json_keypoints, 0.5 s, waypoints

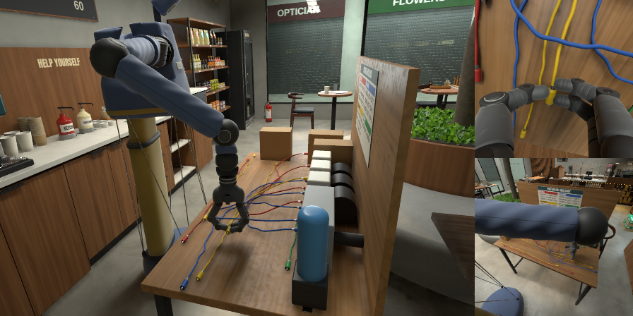R 454 -854 45, -1 -7 -100, 100 0 -1, 5, tips 0 -19 158, 15 9 160, -15 9 160. Base. Camera 543 -1743 637, -5 94 -34, 100 4 -5
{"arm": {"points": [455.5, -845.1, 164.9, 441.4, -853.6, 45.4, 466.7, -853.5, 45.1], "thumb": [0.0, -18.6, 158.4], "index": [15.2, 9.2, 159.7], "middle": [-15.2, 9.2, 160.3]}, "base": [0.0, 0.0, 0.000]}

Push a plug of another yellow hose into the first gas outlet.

{"arm": {"points": [474.2, -837.0, 207.6, 463.7, -847.0, 88.0, 483.4, -843.8, 87.7], "thumb": [0.0, 1.6, 145.5], "index": [15.2, -8.0, 149.8], "middle": [-15.2, -9.8, 149.4]}, "base": [0.2, -0.1, 0.000]}
